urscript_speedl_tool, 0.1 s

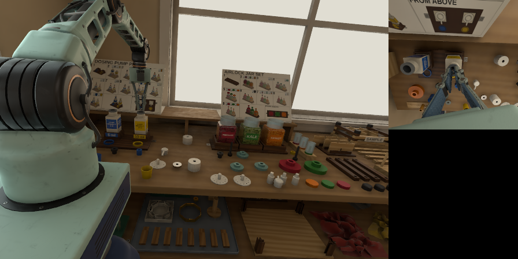R -250 242 932, 1 100 -1, 95 0 32, 10. Base. Camera 1289, 3 35 94, 100 -8 0

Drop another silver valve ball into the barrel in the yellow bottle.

speedl(in_tool([-0.003, 0.000, 0.011, 0.00, 0.00, 0.00]), a=5)
rq_move(254)
set_base([0.000, 0.000, 0.00])
